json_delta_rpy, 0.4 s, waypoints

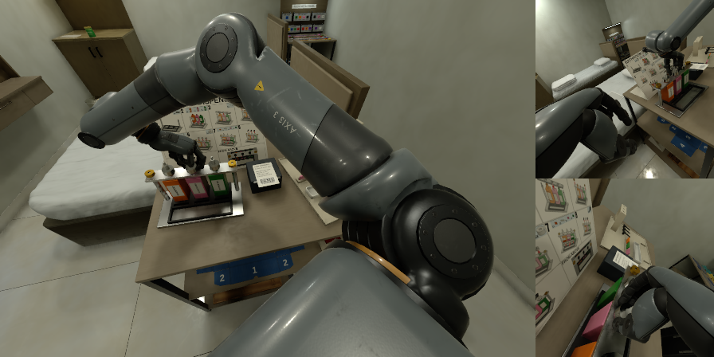R 599 -112 163, 0 -1 -100, -53 -84 0, 23, tips 18 27 123, 25 63 123, 6 70 125, -14 43 56. L 619 355 303, -16 -30 -94, -68 72 -11, 12, tips 17 -26 124, 25 -67 125, 6 -44 75, -13 -40 66. Base. Head -38 48. Camera 116 -50 564, 53 -41 -74, -61 -79 0

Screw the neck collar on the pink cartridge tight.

{"right": {"position": {"x": -5.0, "y": 4.6, "z": 0.7}, "rotation": {"roll": 0.0, "pitch": 0.0, "yaw": -8.0}, "grip": 0.05, "thumb": {"thumb_x": 5.3, "thumb_y": 25.4, "thumb_z": -8.3}, "index": {"index_x": -1.1, "index_y": -9.0, "index_z": -2.2}, "middle": {"middle_x": 0.0, "middle_y": -19.2, "middle_z": -7.1}, "ring": {"ring_x": 0.1, "ring_y": 0.0, "ring_z": -0.1}}, "left": {"position": {"x": -3.2, "y": 1.8, "z": 1.1}, "rotation": {"roll": -0.1, "pitch": -0.1, "yaw": 0.0}, "thumb": {"thumb_x": 0.8, "thumb_y": 0.1, "thumb_z": 0.0}, "index": {"index_x": 0.3, "index_y": 0.8, "index_z": 0.0}, "middle": {"middle_x": 0.0, "middle_y": 0.5, "middle_z": 0.2}, "ring": {"ring_x": -0.2, "ring_y": -0.1, "ring_z": -0.3}}}
